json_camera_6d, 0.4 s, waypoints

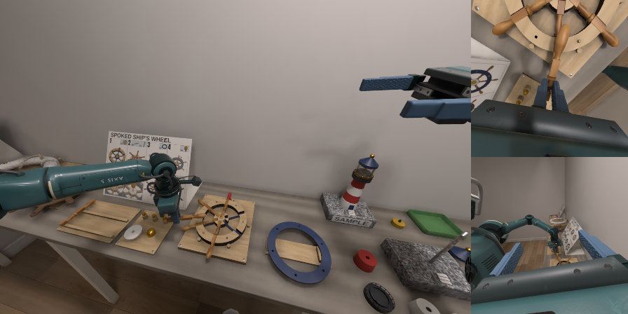R 238 -97 244, -98 -3 18, 16 -61 78, 110. L -201 207 535, 0 86 50, 17 50 -85, 10. Base. Camera 526, 0 -86 -51
{"right": {"position": [0.238, -0.097, 0.244], "rotation": [-0.091, -0.791, -0.605, 0.160, -0.611, 0.775], "gripper": 0.110}, "left": {"position": [-0.201, 0.207, 0.535], "rotation": [0.986, -0.082, 0.146, 0.168, 0.496, -0.852], "gripper": 0.010}, "base": [0.000, 0.000, 0.000]}

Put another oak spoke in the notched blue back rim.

{"right": {"position": [0.238, -0.097, 0.245], "rotation": [-0.090, -0.791, -0.605, 0.160, -0.611, 0.775], "gripper": 0.110}, "left": {"position": [-0.110, 0.205, 0.538], "rotation": [0.961, 0.141, -0.238, -0.276, 0.485, -0.830], "gripper": 0.000}, "base": [0.000, 0.000, 0.000]}
